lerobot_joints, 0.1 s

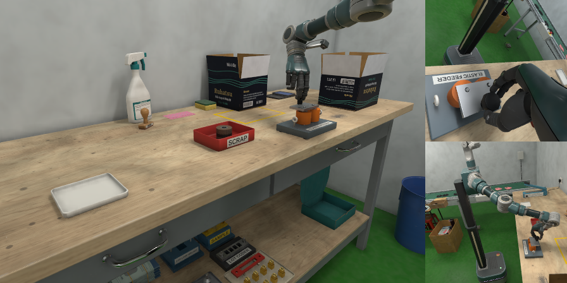R joints 56 56 -62 33 100 -107 -150, 435 -516 123, 0 2 -100, -55 83 1, 31, tips 16 24 124, 23 70 125, 6 68 125, -10 41 65, -22 39 59. Torso joints 915. Base. Camera 47 443 317, 60 -72 -35, -78 -63 -2
{"j1.pos": 56.1, "j2.pos": 56.2, "j3.pos": -61.5, "j4.pos": 32.8, "j5.pos": 99.6, "j6.pos": -106.9, "j7.pos": -150.2, "grip.pos": 32, "thumb_x.pos": 16.0, "thumb_y.pos": 23.7, "thumb_z.pos": 124.3, "index_x.pos": 23.5, "index_y.pos": 70.2, "index_z.pos": 125.3, "middle_x.pos": 6.1, "middle_y.pos": 68.5, "middle_z.pos": 124.7, "ring_x.pos": -9.8, "ring_y.pos": 40.6, "ring_z.pos": 65.2, "little_x.pos": -21.5, "little_y.pos": 39.5, "little_z.pos": 58.7, "t1.pos": 914.7, "forward.pos": 0.0, "left.pos": 0.0, "turn_left.pos": 0.0}

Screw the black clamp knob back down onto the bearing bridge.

{"j1.pos": 51.7, "j2.pos": 61.5, "j3.pos": -59.9, "j4.pos": 38.6, "j5.pos": 109.5, "j6.pos": -99.4, "j7.pos": -134.2, "grip.pos": 14, "thumb_x.pos": 16.0, "thumb_y.pos": 39.4, "thumb_z.pos": 120.0, "index_x.pos": 23.1, "index_y.pos": 64.3, "index_z.pos": 123.7, "middle_x.pos": 6.1, "middle_y.pos": 64.2, "middle_z.pos": 122.8, "ring_x.pos": -9.8, "ring_y.pos": 40.6, "ring_z.pos": 62.2, "little_x.pos": -20.5, "little_y.pos": 39.5, "little_z.pos": 55.7, "t1.pos": 914.5, "forward.pos": 0.0, "left.pos": 0.0, "turn_left.pos": 0.0}
